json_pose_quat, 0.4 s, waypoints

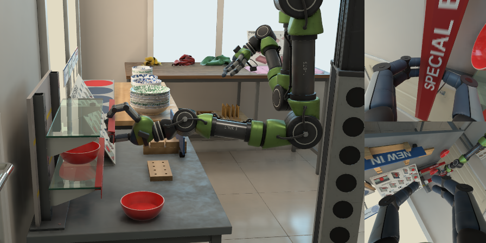R 315 -328 260, 42 76 -50, -64 64 42, 26, tips 0 -22 146, 12 21 146, -12 21 146. L 600 328 225, 87 30 39, 36 13 -92, 5, tips 0 11 129, 12 -11 130, -12 -11 130. Base. Camera 130 1567 591, 19 -94 -28, -98 -20 2
{"right": {"position": [0.315, -0.328, 0.260], "rotation": [0.352, -0.237, 0.834, 0.353], "gripper": 0.026, "thumb": [0.000, -0.022, 0.146], "index": [0.012, 0.021, 0.146], "middle": [-0.012, 0.021, 0.146]}, "left": {"position": [0.600, 0.328, 0.225], "rotation": [0.679, -0.450, 0.322, -0.482], "gripper": 0.005, "thumb": [0.000, 0.011, 0.129], "index": [0.012, -0.011, 0.130], "middle": [-0.012, -0.011, 0.130]}, "base": [0.000, 0.000, 0.000]}

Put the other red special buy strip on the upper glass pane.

{"right": {"position": [0.278, -0.422, 0.264], "rotation": [0.408, -0.159, 0.861, 0.257], "gripper": 0.025, "thumb": [0.000, -0.021, 0.146], "middle": [-0.012, 0.021, 0.147]}, "left": {"position": [0.601, 0.328, 0.225], "rotation": [0.678, -0.452, 0.323, -0.482], "gripper": 0.000, "thumb": [0.000, 0.003, 0.124], "index": [0.012, -0.005, 0.127], "middle": [-0.012, -0.004, 0.126]}}
